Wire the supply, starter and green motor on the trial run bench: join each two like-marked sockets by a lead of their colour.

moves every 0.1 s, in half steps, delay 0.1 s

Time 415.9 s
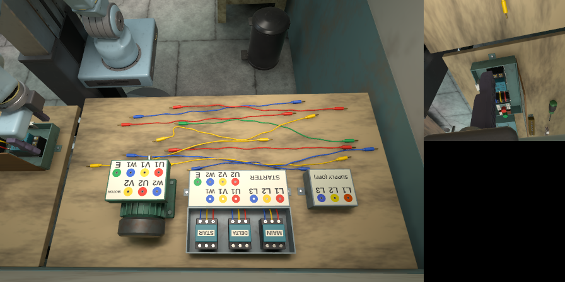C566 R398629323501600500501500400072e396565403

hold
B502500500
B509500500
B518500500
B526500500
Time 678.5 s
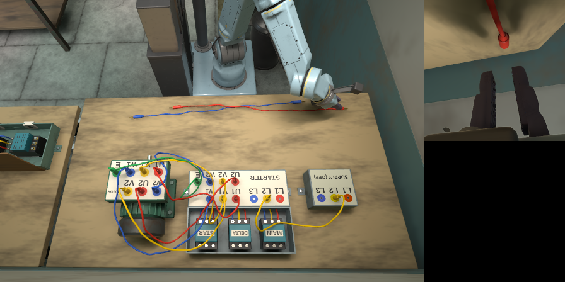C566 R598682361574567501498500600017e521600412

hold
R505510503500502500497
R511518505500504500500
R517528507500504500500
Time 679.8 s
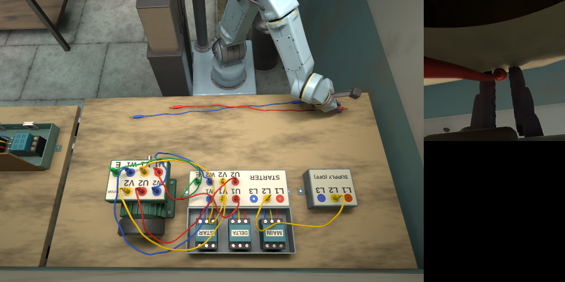C566 R602692362574567499502500600014e524602407

hold
hold
hold
hold
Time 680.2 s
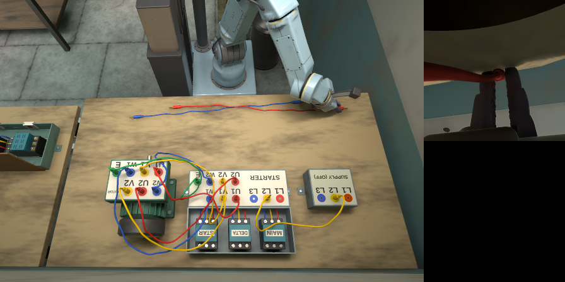C566 R602692363575567499501499600011e524602407

hold
hold
hold
R501498496499498504500
R500488493498496506500
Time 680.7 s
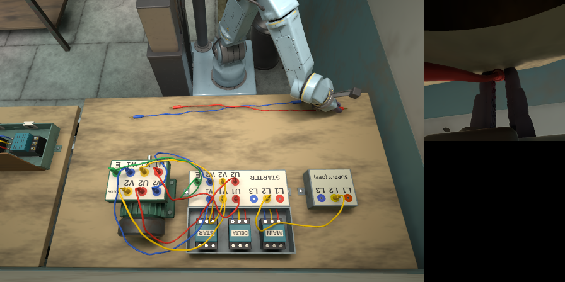C566 R602692363575567499501500600010e524602407

R500474493500490512500
R499462490501486517500
R500452486497482522500
R498444482498478525500
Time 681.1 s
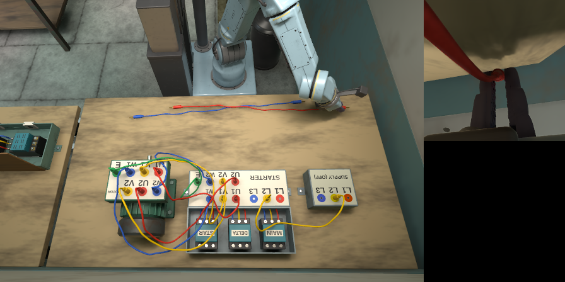C566 R602687361568573504494500600010e524601409

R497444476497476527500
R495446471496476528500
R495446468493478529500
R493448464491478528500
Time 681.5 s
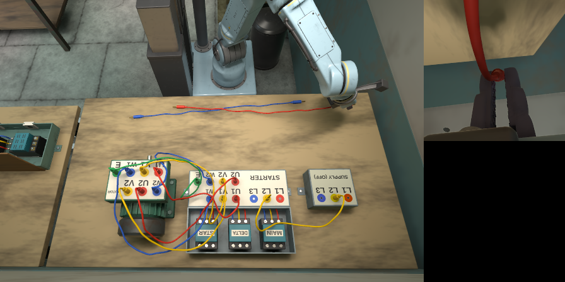C566 R602674356551585513477500597010e527602409

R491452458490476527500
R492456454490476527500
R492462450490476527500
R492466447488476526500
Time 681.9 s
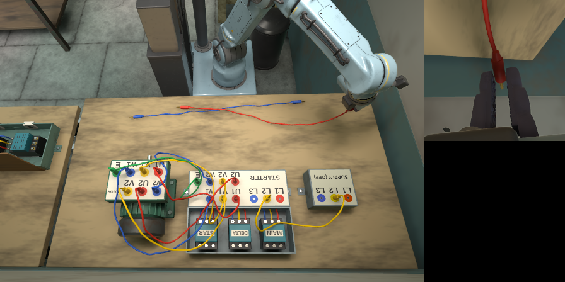C566 R600663347530594513460500592012e532605402

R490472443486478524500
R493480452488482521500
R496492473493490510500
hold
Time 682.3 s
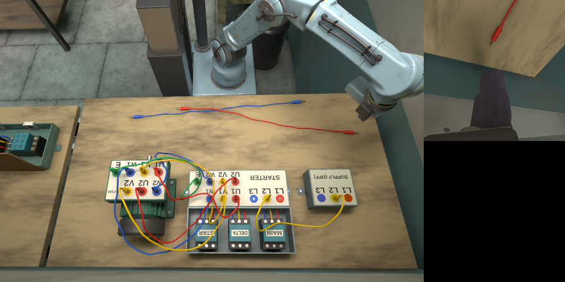C566 R598657335511599508446500584000e540611394

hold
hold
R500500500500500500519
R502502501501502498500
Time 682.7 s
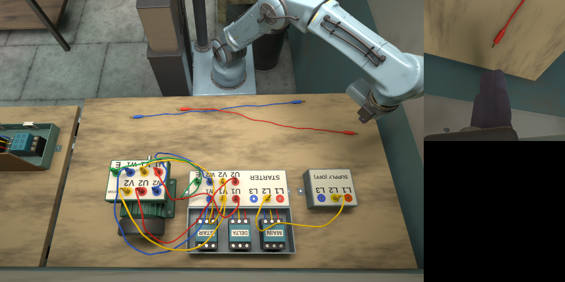C566 R598657335510599507445500583000e540612393

R503506502502504497500
R502510504505510492500
R504514505506516487500
R507520504509522482500
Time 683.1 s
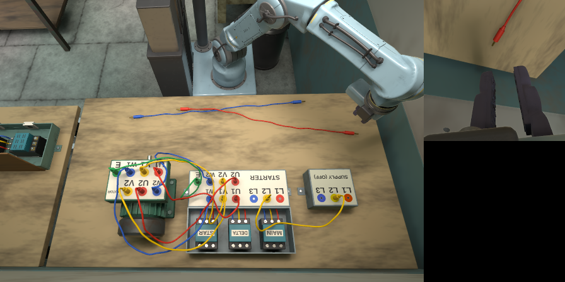C566 R599658335514599509448500585019e539611394

R508524505512524479500
R506528506510526478500
R506530506508526477500
R506534506507524476500
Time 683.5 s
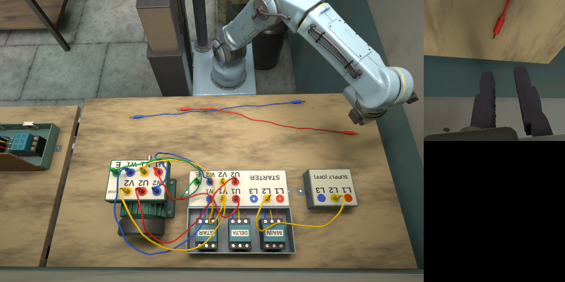C566 R600663336530595512464500593019e535609395

R507538504505524477500
R506536506504526476500
R504536505505526474500
R501532503502526475500
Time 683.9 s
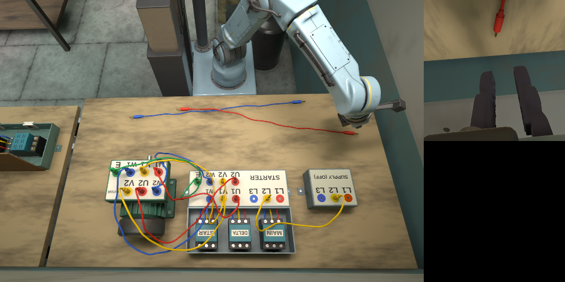C566 R602671338548587508483500599019e531607398

R502530501502526475500
R502526501499524476500
R500524500499524476500
R499520502499522480500
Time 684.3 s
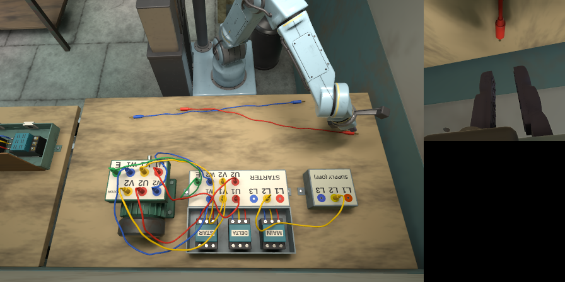C566 R602678338564576498502500600019e527605400

R500518500498518484500
R500514500498512489500
R500510500499506494500
R500506500
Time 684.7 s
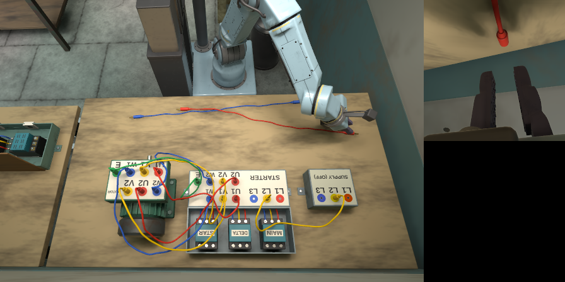C566 R602682338572568488516500599019e525604401

hold
hold
hold
R508508503501500498495
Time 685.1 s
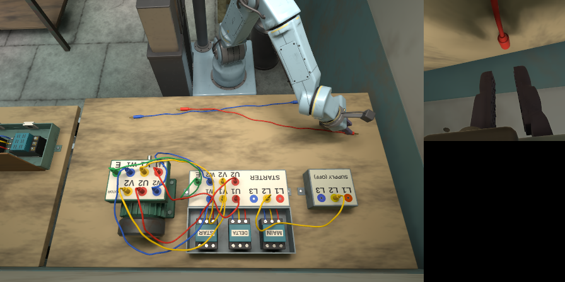C566 R602683338573567487517500598019e524604401

R514516504501498498500
R518526505500496500500
R520530506500496500500e505512474
R514530504e501512477
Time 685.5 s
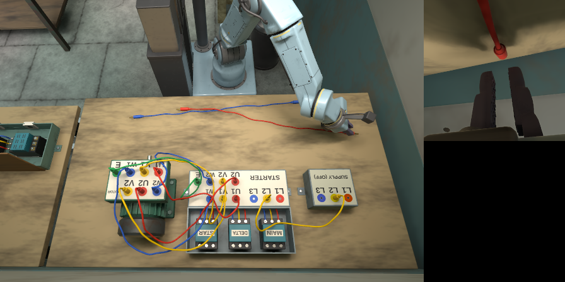C566 R605687339573567489515500599014e526606398

R504524501e501508484
R502516501e500506488
R500510500
R500506500
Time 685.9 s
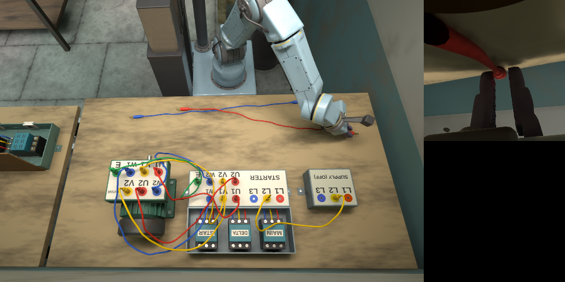C566 R606691339574567489515500599014e526608394

R500502500
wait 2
R500502500499498502486
hold
R500502500500500500500
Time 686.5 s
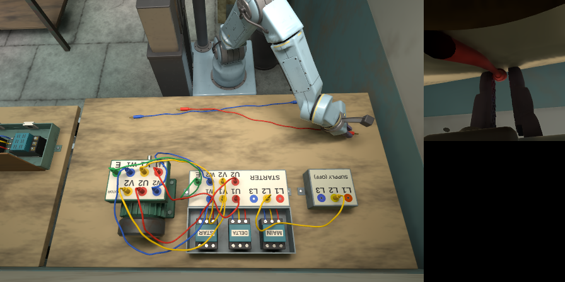C566 R606692339574567489514500599014e526608394

hold
hold
hold
hold
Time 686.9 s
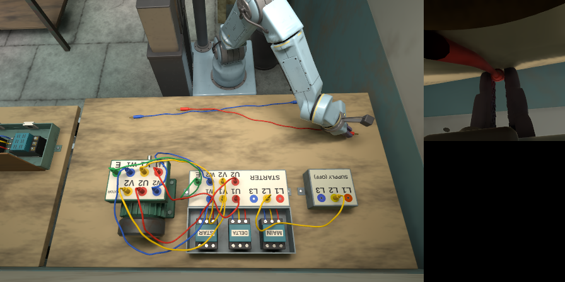C566 R606692339574567490514500599010e526608394

hold
hold
Re517498511
Re527496518
Re528496519
